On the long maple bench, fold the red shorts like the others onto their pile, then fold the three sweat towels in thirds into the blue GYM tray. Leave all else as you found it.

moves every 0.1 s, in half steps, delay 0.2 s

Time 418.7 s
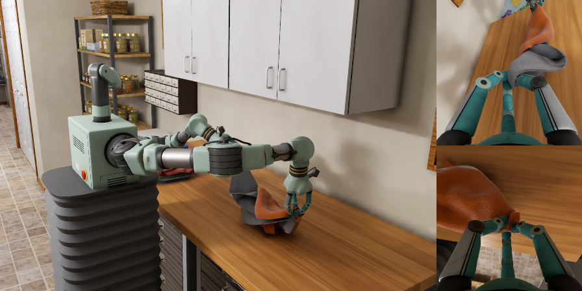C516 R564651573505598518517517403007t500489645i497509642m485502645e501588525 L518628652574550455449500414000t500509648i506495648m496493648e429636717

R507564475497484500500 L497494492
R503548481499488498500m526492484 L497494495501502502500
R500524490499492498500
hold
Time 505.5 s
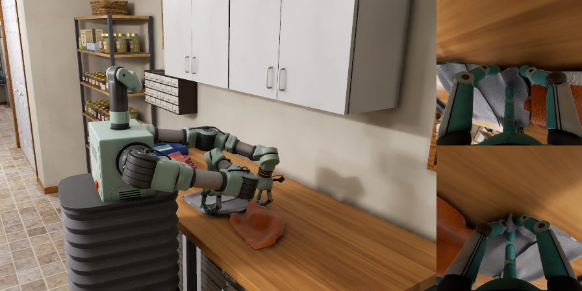C516 R492686648498600504445495583007t500497647i511508646m486511646e516628580 L540684672486596525572527437044t500530646i526485646m474485646e481611670

L494498502490506492500t500489497i487507495m512507495
L496498501489506495500t500483494i481511491m519511491
L494500502489504495500i484509493m516509493
L496500501488504494500t500494499i494504499m506504499
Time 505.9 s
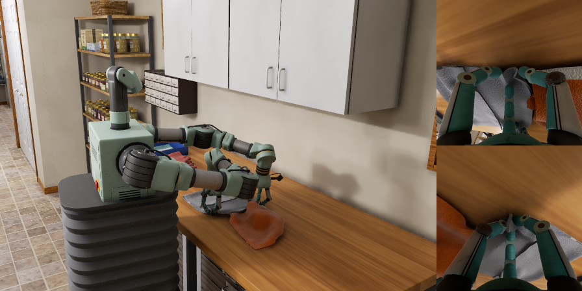C516 R492686648498600504445495583007t500497647i511508646m486511646e516628580 L540684673491598519571519433029t500524645i518489644m481489644e478611678

L496500501490504492500t500501502i502499503m498499503
L496500501490504492500t500503504i506497505m494497505
L496502501488504494500i505497504m495497504
L496504501489504495500t500502502i504498503m496497503
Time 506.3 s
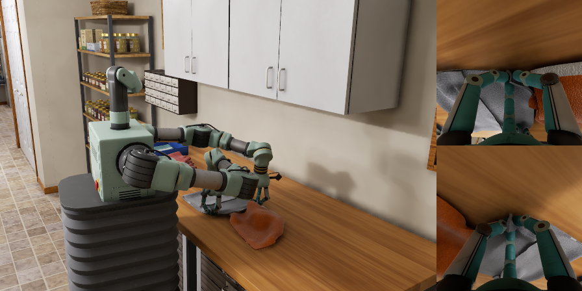C516 R492686648498600504445495583007t500497647i511508646m486511646e516628580 L540685673495599512570512429009t500516643i510494641m490495641e475612683

hold
Li502499501
L498498497499500498500m498499501
Li502499501
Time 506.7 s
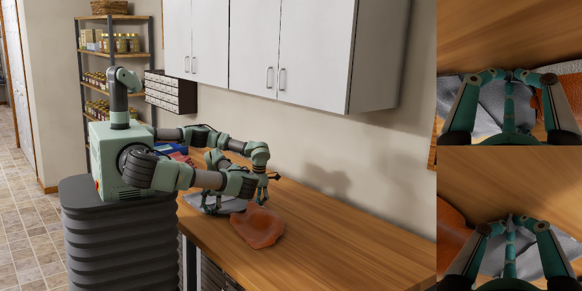C516 R492686648498600504445495583007t500497647i511508646m486511646e516628580 L539686673498600506569506428018t500519645i514492645m486492645e473613687

Lt500501501
L497496500t500499500i499500500m500501500
L496496501t500492497i491505495m508505496
L493498500t500485493i482510489m517510490
L493498500t500481490i477513485m522513485
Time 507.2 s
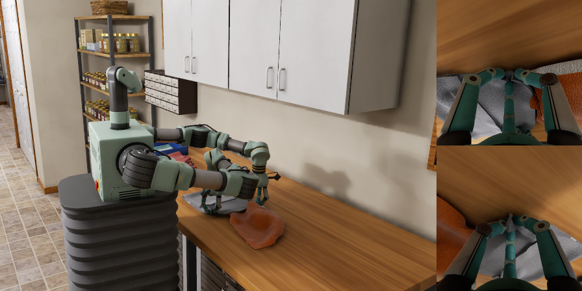C516 R492686648498600504445495583007t500497647i511508646m486511646e516628580 L540686673499600506569505428020t500519646i516491646m485491645e473613687

L493498500m518510488
L493496500t500487493i484509490
L493496500i484508490
L493498500t500487493
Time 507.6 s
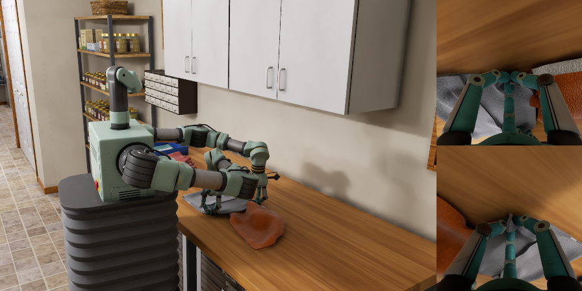C516 R492686648498600504445495583007t500497647i511508646m486511646e516628580 L539686673499600506569505428002t500511643i507497641m493496641e472613688

L493498500
L493498500t500486493i483508489
L493498500m515510489
hold
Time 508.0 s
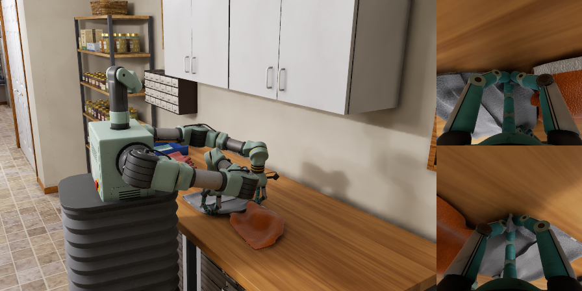C516 R492686648498600504445495583007t500497647i511508646m486511646e516628580 L538686674499600506569505428001t500511643i507497641m494496641e471613689

Lt500486492i483509488m516510489
hold
Lt500485492i482509488m516511488
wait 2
R496494498 L497488500502502499500m517511487
R496486498 L497478500500502497500
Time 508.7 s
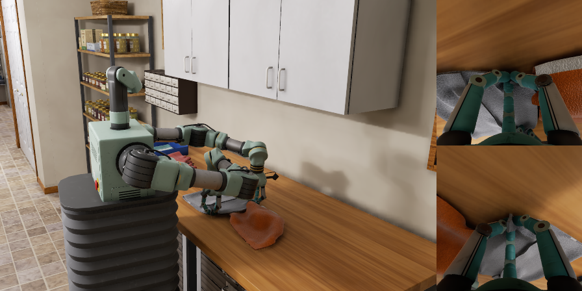C516 R492686648498600504445495583007t500497647i511508646m486511646e516628580 L537686674499600506569505428000t500510644i507497642m495496642e471613690

R494476499497500500500 L498464501501504494500t500484491
R493468500 L498456501500506493500
R490464500 L498450504500506490500i481510487
R490464500498500497500 L496450508499506491500
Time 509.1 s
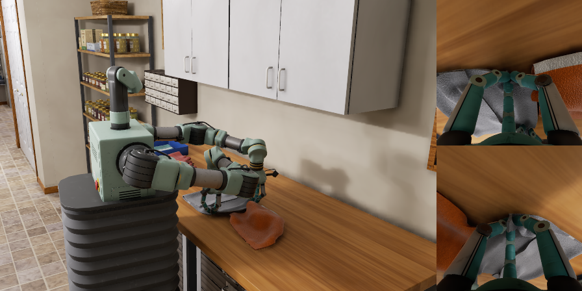C516 R491683648498600503445496583007t500497647i511508646m486511646e517626580 L538682674501600506567504426000t500510644i507497642m496495642e470611691

R488466504 L494452512498508490500
R484468509499500496500 L491452516498508490500m517512487
R480468514499500496500 L490456521496508488500
R478468518499500496500 L490458524496508491500
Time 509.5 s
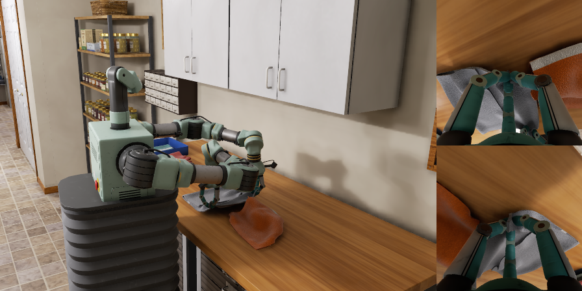C516 R490677649499600502445498584007t500497647i511508646m486511646e517621583 L537673676508600505564499423000t500510644i507497643m495495642e467606696

R479474515498500497500 L490464524497506492500t500483490i481510486
R484480511 L490472517498504494500
R491490504499500498500 L493484507
L496492501499502498500
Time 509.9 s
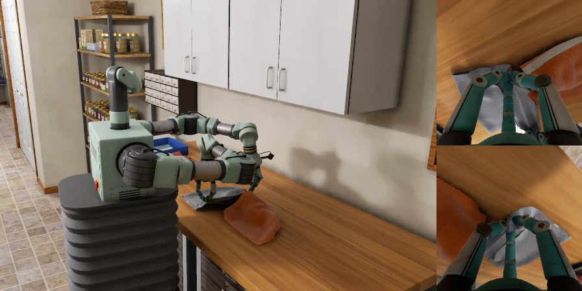C516 R486672653502600501445500583007t500497647i511508646m486511646e515617588 L536666681514599503560494421000t500510644i507498643m497495642e462603703

hold
hold
hold
hold
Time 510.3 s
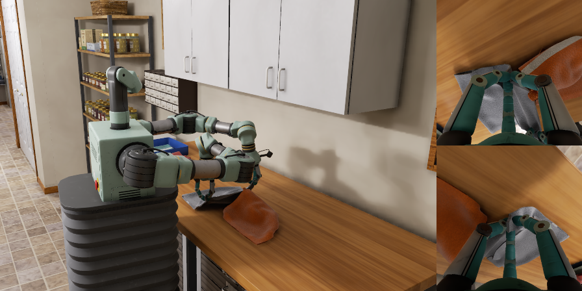C516 R485672653503600501445501584007t500497647i511508646m486511646e514616589 L535665682515599502559492420000t500510644i507498643m497495642e460602705

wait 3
R499496496
hold
hold
R498498497
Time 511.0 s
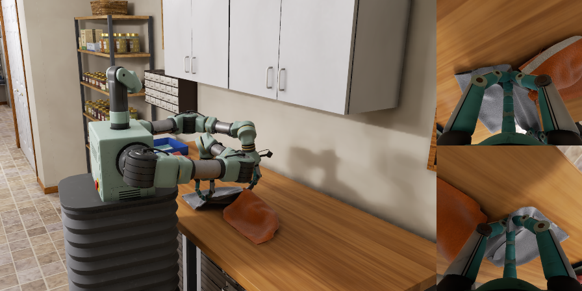C516 R485672653503600501445501584007t500497647i511508646m486511646e514616589 L535665682515599502559492420000t500510644i507498643m497495642e460602705

hold
B499503500
B498514500
L497496500 B496528500
B493540500
B492545500
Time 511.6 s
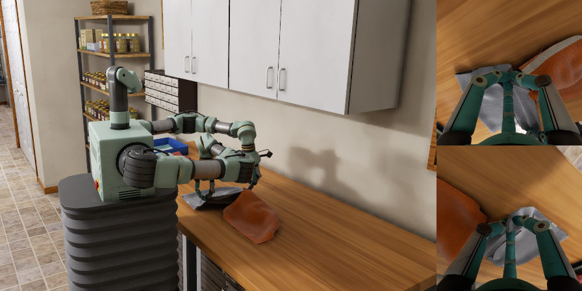C516 R485672654502600502445500584007t500497647i511508646m486511646e513616591 L535665683515599502559493420000t500510644i507498643m497495642e458602707

B492545501
B494538501
B496525500
B498510500
